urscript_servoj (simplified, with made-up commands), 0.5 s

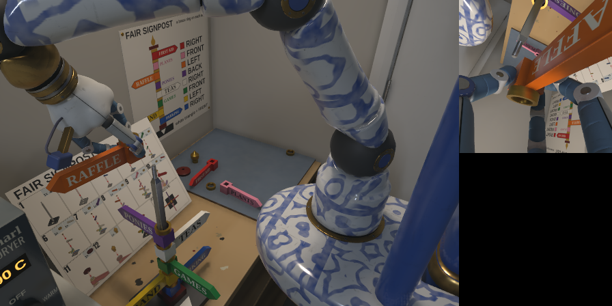R joints -59 30 -15 72 -14 103 49, 388 266 427, -3 -54 -84, 100 -8 1, 23, tips 0 -31 146, 10 9 148, -11 9 148. Torso joints 572. Base. Camera -6 576 715, 44 -72 -54, -85 -53 1
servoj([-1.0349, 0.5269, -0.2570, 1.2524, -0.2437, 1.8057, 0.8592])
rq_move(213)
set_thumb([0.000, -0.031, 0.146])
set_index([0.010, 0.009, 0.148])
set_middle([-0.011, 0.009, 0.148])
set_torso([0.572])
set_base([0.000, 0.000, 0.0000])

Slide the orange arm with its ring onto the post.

servoj([-1.0765, 0.4520, -0.2545, 1.3940, -0.2837, 1.7424, 0.8922])
rq_move(240)
set_thumb([0.000, -0.012, 0.138])
set_index([0.009, -0.004, 0.144])
set_middle([-0.010, -0.004, 0.145])
